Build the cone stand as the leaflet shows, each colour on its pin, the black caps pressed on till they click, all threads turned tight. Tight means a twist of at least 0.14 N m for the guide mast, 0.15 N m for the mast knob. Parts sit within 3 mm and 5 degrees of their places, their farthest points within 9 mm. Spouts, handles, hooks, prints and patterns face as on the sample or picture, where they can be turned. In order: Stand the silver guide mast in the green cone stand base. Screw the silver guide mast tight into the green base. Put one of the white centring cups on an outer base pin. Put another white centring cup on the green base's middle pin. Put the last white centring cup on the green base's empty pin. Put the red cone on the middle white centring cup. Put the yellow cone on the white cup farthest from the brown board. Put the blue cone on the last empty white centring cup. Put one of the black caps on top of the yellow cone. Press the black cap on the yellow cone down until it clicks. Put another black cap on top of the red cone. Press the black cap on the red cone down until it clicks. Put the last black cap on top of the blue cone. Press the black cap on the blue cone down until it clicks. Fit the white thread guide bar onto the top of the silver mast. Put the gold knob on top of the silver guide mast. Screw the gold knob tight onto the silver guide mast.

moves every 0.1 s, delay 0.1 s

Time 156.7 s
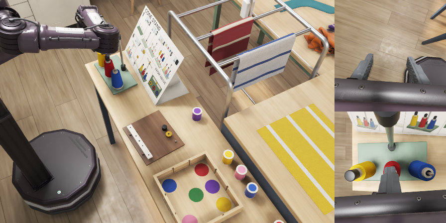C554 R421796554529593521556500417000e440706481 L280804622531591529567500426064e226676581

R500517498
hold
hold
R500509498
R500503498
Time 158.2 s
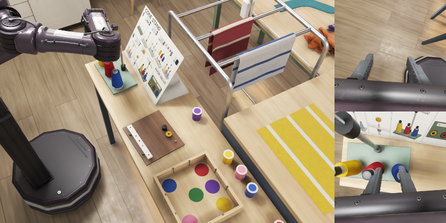C554 R434788538526594524568500427036e443698456 L281804623531591528567500426064e226676581

R536489455500487501500
R537494455500487500500
R537501455500487500500
R537507455500488500500
R536514455500488500500
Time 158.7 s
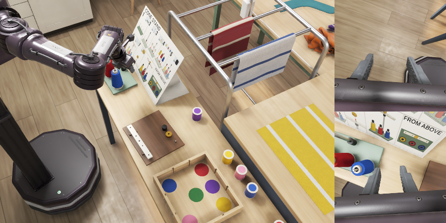C554 R454786514519594529583501445036e432693425 L280804623531591528567500426064e226676581

R535518456500488499500
R534520457500488499500
R534521457500488500500
R534521457500488500500
R533522457500488500500
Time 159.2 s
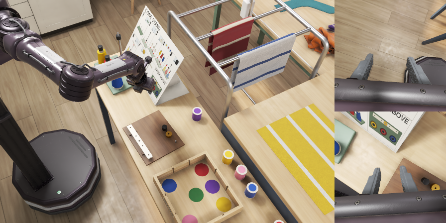C554 R474797490511594533594501465036e426693417 L281804623531591528567500426064e226676581

R533525458499489499500
R531527461499489499500e511506515
R526531466500490500500e516510522
R522532474500492499500
R511528484500495499500
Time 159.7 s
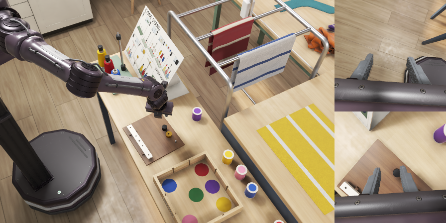C554 R490814471505594534599500484036e432698426 L281804622531591528567500426064e226676581

R503520494500497499500
R499510498
hold
hold
R500499500
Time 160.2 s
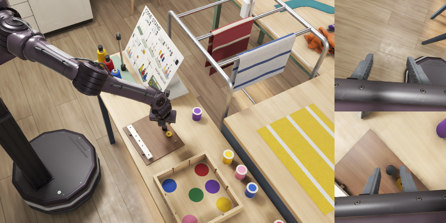C554 R491819469505594534599500487036e433701429 L281804622531591529567500426064e226676581

hold
R500501500
R499508500
R499515500500501501500
R498521500
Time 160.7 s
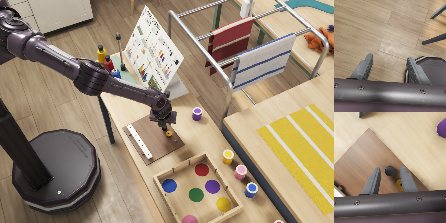C554 R491823469504594534599501486036e434703432 L281804622531591529567500426064e226676581

R499523500
R499519499
R499512499
hold
R499500500
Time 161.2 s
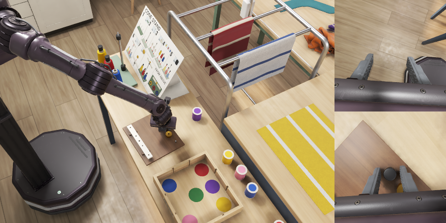C554 R491832469504594534599501486036e435709436 L281804623531591529567500426064e226676581

hold
R500499500500500500481
hold
hold
hold
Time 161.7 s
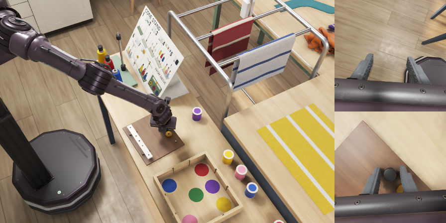C554 R491832470504594534599501486035e435709437 L281804623531591528567500426064e226676581

hold
hold
hold
R499500499500500499492
hold
hold
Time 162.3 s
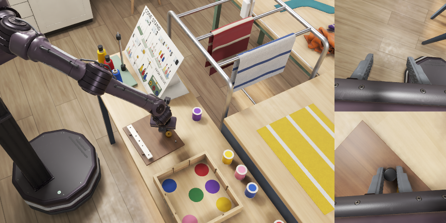C554 R491832469505594534599500486023e435709436 L281804623531591528567500426064e226676581

hold
R499488500
R497476501
R490466509500504500500
R480463519500508501500
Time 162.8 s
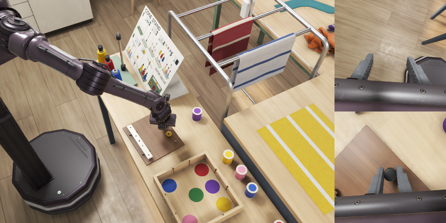C554 R489823471506594534599500483023e434702430 L281804623531591529567500426064e226676581

R469468530500512501500
R461477538500514500500
R458481541500515500500
R458481542500516500500
R458482541500516500500
